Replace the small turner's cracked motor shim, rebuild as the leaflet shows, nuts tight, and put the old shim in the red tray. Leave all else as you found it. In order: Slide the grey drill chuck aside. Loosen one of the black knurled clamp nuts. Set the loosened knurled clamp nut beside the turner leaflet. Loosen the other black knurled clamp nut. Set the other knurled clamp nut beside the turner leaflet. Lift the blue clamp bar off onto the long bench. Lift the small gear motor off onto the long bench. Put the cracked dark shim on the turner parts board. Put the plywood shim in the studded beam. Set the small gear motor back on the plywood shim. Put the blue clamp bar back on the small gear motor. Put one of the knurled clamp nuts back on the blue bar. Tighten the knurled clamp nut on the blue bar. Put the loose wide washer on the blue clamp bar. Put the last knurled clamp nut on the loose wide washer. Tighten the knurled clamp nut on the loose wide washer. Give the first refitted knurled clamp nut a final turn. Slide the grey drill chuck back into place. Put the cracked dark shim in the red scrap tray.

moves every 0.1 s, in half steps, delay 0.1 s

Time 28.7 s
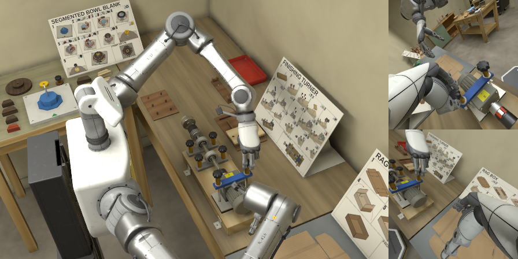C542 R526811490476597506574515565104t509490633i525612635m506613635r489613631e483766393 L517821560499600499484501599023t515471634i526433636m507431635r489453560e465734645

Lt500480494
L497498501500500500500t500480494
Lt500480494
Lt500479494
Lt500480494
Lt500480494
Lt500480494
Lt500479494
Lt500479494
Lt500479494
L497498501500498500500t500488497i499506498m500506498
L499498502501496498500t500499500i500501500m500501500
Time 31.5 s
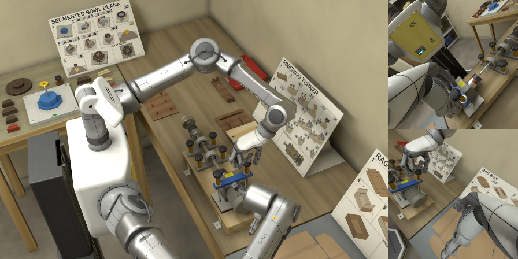C542 R526812490476597506574515565104t509490633i525612635m506613635r489613631e483766393 L518821561500600498599500486041t514478634i526421635m507421636r489456571e488747615

L497498501506606499500e515478429
L497498501504608498500e504460437
L496498500503608499500e493444442
L496496500503606499500
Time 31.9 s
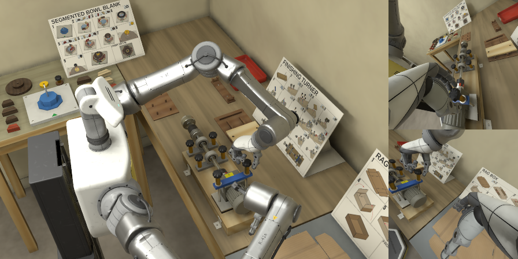C542 R526812490476597506574515565104t509490633i525612635m506613635r489613631e483766393 L518821560500600499561500421041t514478634i526421635m507421636r489456571e489739603

L496496502503606499500
L498498503501608498500e483458494
L498498503501608498500
L497496501501606498500
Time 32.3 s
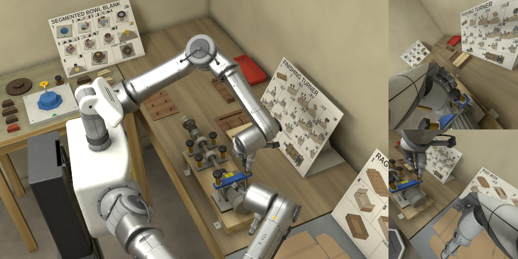C542 R526812490476597506574515565104t509490633i525612635m506613635r489613631e484766393 L518821561499600500488500401041t514478634i526421635m507421636r489456571e485730602

L496496500500606500500
L497498501500606500500
L496496502499606497500
L496496502498608499500
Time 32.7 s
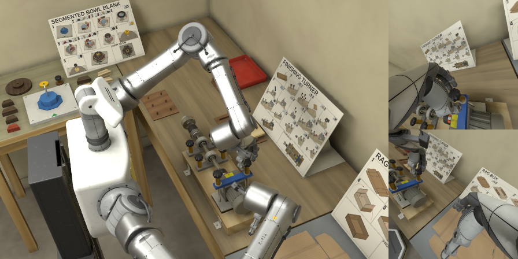C542 R526812490476597506574515565104t509490633i525612635m506613635r489613631e484766393 L518821561499600501429500430041t514478634i526421635m507421636r489456571e479725613

L496498502498608499500
L496498502498606499500
L494498501498606499500
L494498501497608501500e450524594
